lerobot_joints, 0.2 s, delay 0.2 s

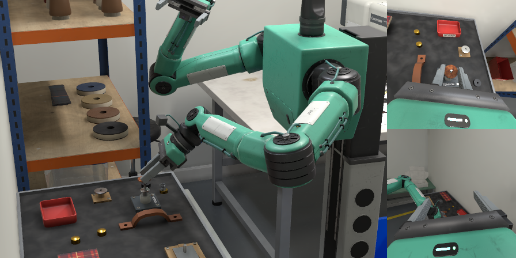R joints 70 20 -20 135 -116 82 10, 448 -31 477, 53 84 -11, 81 -46 36, 110. L joints 83 53 -95 129 -147 71 81, 590 187 92, 74 -9 -67, -11 -99 1, 32. Torso joints 702. Camera 792 1690 817, -20 -91 -37, -98 22 -1
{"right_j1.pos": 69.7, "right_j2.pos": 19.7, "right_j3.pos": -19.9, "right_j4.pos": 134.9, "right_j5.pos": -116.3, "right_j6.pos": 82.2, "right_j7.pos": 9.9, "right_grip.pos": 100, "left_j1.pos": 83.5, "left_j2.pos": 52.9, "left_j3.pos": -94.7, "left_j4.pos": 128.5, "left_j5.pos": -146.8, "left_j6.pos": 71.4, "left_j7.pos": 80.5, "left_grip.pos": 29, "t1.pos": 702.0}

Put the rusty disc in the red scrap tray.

{"right_j1.pos": 69.6, "right_j2.pos": 19.7, "right_j3.pos": -19.9, "right_j4.pos": 134.8, "right_j5.pos": -116.3, "right_j6.pos": 82.2, "right_j7.pos": 9.8, "right_grip.pos": 100, "left_j1.pos": 86.4, "left_j2.pos": 50.5, "left_j3.pos": -93.0, "left_j4.pos": 122.4, "left_j5.pos": -142.4, "left_j6.pos": 70.5, "left_j7.pos": 77.6, "left_grip.pos": 20, "t1.pos": 702.0}
